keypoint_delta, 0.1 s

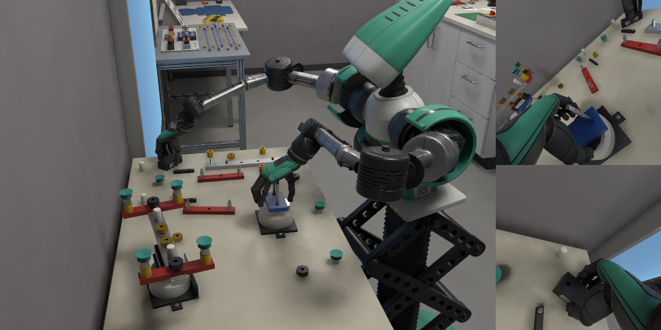R -288 767 1615, 0 100 0, -90 0 44, 34, tips 17 21 124, 20 71 125, 4 70 125, -12 68 122, -28 66 109. L 56 709 1237, 0 100 0, 100 0 5, 66, tips 15 -6 124, 21 -87 125, 4 -87 125, -12 -87 121, -28 -89 109. Base. Camera 786, -1 44 90, 100 3 0

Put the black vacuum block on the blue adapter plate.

R507472492487501507513501494t501529491i500483495m500493498r501495499l500499500 L502475489496500499505500501t500500500i500500500m500499500r500500500l500500500 B500500500
